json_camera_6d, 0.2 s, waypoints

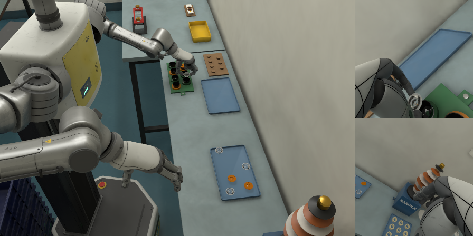R -64 147 812, 8 70 71, 100 -7 -4, 104, tips 9 -10 133, 25 112 135, 7 113 135, -11 113 131. L 47 -216 1709, 8 71 70, -99 0 12, 16, tips 16 -28 122, 18 -73 124, 7 -47 72, -11 -45 64. Base. Camera 1920, -3 -70 -71
{"right": {"position": [-0.064, 0.147, 0.812], "rotation": [-0.019, -0.708, 0.706, 0.997, -0.070, -0.044], "gripper": 0.104, "thumb": [0.009, -0.010, 0.133], "index": [0.025, 0.112, 0.135], "middle": [0.007, 0.113, 0.135], "ring": [-0.011, 0.113, 0.131]}, "left": {"position": [0.047, -0.216, 1.709], "rotation": [-0.089, 0.707, -0.702, -0.993, -0.004, 0.121], "gripper": 0.016, "thumb": [0.016, -0.028, 0.122], "index": [0.018, -0.073, 0.124], "middle": [0.007, -0.047, 0.072], "ring": [-0.011, -0.045, 0.064]}, "base": [0.000, 0.000, 0.000]}

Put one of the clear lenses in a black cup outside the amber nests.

{"right": {"position": [-0.064, 0.147, 0.812], "rotation": [-0.019, -0.708, 0.706, 0.997, -0.070, -0.044], "gripper": 0.104, "thumb": [0.009, -0.010, 0.133], "index": [0.025, 0.112, 0.135], "middle": [0.007, 0.113, 0.135], "ring": [-0.011, 0.113, 0.131]}, "left": {"position": [0.047, -0.205, 1.721], "rotation": [-0.081, 0.711, -0.698, -0.994, -0.002, 0.113], "gripper": 0.001, "thumb": [0.016, -0.033, 0.121], "index": [0.019, -0.068, 0.123], "middle": [0.007, -0.047, 0.072], "ring": [-0.011, -0.045, 0.064]}, "base": [0.000, 0.000, 0.000]}
